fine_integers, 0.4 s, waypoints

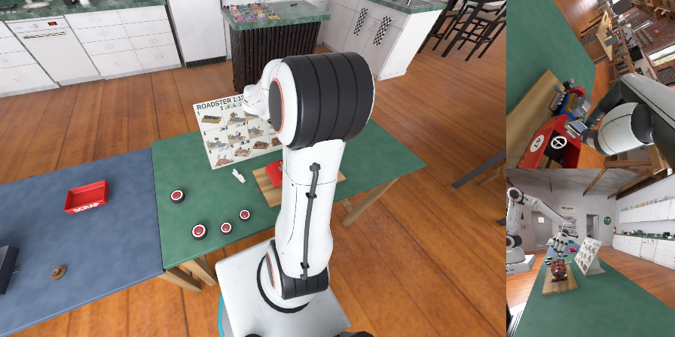R 416 -258 158, -41 -9 -91, -9 -99 14, 0, tips 21 59 177, 24 77 178, 9 64 89, -14 60 79, -31 59 72. Base. Camera 10 126 733, 56 -24 -79, -39 -92 0
41569,-25805,15778,29550,-1748,-6297,0,2139,5881,17657,2371,7664,17806,915,6397,8947,-1409,6023,7949,-3111,5911,7241,0,0,0

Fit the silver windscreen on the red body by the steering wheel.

41222,-26585,14811,29526,-1803,-6351,0,2339,6781,17357,2502,6765,17505,913,6399,8937,-1428,6062,7911,-3039,5869,7299,2,-6,-1
